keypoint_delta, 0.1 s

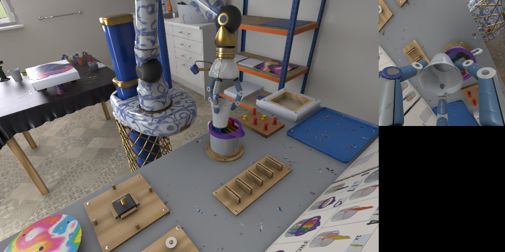R 76 357 625, -10 98 -20, 44 22 87, 58, tips 0 -38 146, 30 18 146, -31 20 147. Camera 570, -4 56 82, 100 7 0

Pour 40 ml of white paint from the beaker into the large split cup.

R491500440517514534504494510t499507499i478494493m525491491
